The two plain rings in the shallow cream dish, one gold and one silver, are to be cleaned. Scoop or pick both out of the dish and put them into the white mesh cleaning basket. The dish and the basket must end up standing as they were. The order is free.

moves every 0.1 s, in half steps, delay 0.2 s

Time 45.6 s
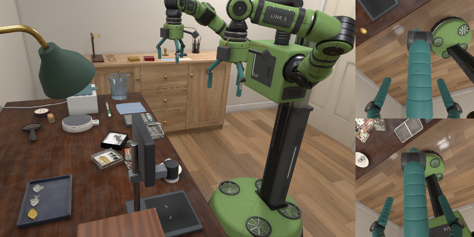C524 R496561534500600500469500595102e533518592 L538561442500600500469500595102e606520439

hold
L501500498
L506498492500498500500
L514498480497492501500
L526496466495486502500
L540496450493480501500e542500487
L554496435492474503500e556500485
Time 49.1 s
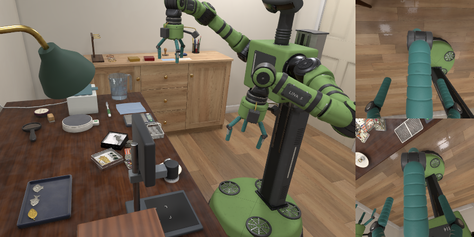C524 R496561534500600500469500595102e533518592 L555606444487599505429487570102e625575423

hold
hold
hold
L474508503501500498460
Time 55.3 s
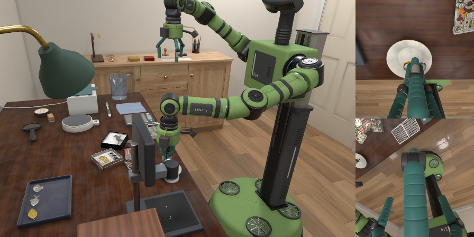C524 R495561541500600500469500595102e533518601 L492634458495600499429497571005e564579460

R486500629 L469476659498520513500
R488500616e516508590 L469486659499520515500
R489500599 L468492660499518515500
R494500571 L468498660499518515500
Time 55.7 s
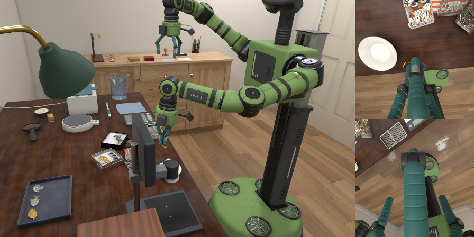C524 R492561560500600499469500595102e534520617 L487627480489599499437494577005e560580467

R496500545 L468502660499518515500
L468510660497520514500
R497500510 L470516657499520515500e476496600
L475522633498516513500
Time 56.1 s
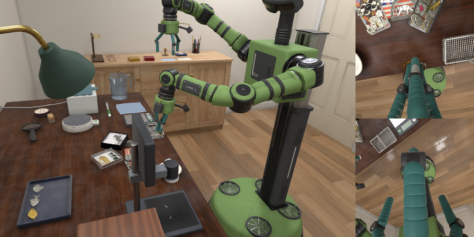C524 R491561571500600499469500595102e536520623 L482627504481598500445490583005e556580479

L480522599499512511500
L488518561
hold
hold
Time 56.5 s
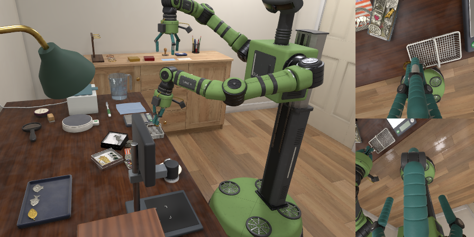C524 R491561572500600500469500595102e536520623 L478630523476597500452488587005e554579490

hold
hold
hold
L501516498
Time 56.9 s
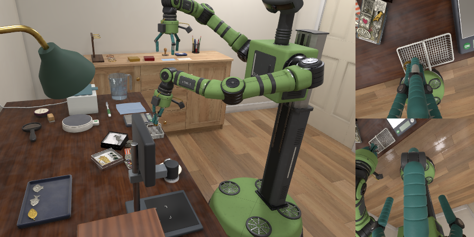C524 R491561572500600500469500595102e536520623 L478631526474597501454487588005e554580493

L502534496
L502554496
L502564496
L501562498
L500554500
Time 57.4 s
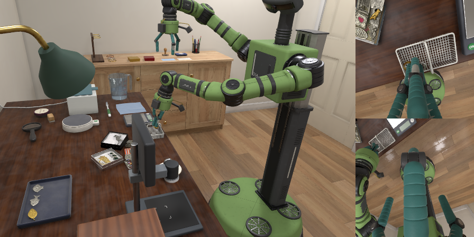C524 R491561572500600500469500595102e536520623 L478637526474597501454487588005e555583493

L500538500
L500526500
L500514500
L500508500
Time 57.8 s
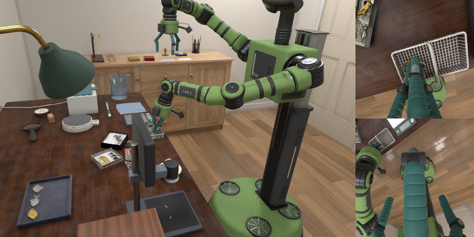C524 R491561572500600500469500595102e536520623 L478644526474597501454487588005e555586495

hold
hold
hold
L500500500500502500510
L500500500500502500505
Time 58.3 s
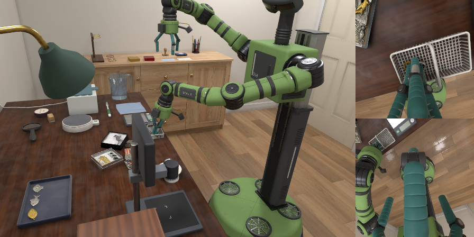C524 R491561572500600500469500595102e536520623 L478645526474597501454487588005e556586495

hold
L500500500500500500500
hold
L503490499
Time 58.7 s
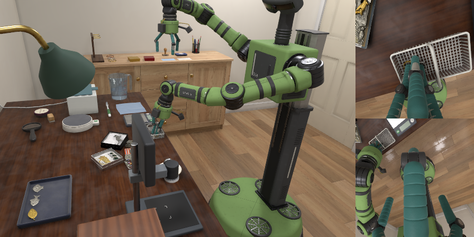C524 R491561572500600500469500595102e536520623 L478645526474597501455487588011e556586495

L505474498
L510442498
L514412498500500500520
L520388501e491458460
L521378499500500500540
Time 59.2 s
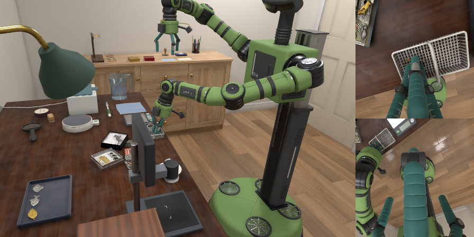C524 R491561572500600500469500595102e536520623 L478642526474597501454487588011e555586493

L520390501500500500540
L516410499500500500540
L512442499500500500535
hold
